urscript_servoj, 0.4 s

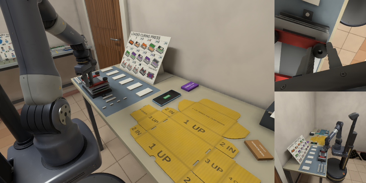R joints -51 20 103 0 57 107, 288 285 84, 0 0 -100, -83 -56 0, 27. Torso joints 456. Base. Camera 94 -477 445, 48 71 -51, 80 -59 -7
servoj([-0.8944, 0.3474, 1.7893, -0.0006, 1.0032, 1.8696])
rq_move(193)
set_torso([0.456])
set_base([0.000, 0.000, 0.0000])

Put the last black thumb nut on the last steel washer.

servoj([-0.8939, 0.3506, 1.7873, -0.0020, 1.0030, 2.7722])
rq_move(206)
